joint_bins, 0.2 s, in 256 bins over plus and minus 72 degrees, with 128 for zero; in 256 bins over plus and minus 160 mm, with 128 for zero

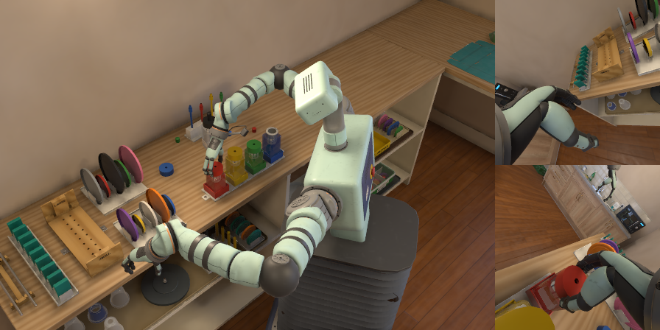R joints 82 59 -66 112 107 -61 11, 474 -58 113, 0 0 -100, 27 96 0, 48, tips 12 9 104, 20 70 105, 5 69 105. L joints 66 114 -57 111 105 -57 48, 484 465 201, 0 0 -100, -99 -14 0, 60, tips 13 -3 104, 20 -75 105, 6 -76 105. Torso joints 188. Base. Camera -23 1183 1361, 21 -70 -68, -96 -29 0

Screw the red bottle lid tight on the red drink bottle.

132 129 122 141 95 121 193 105 128 129 128 128 128 128 128 128 128 128 128 128 128 128 128 128 191 128 128 128 128 128 128 128 128 128 128 128 128 128
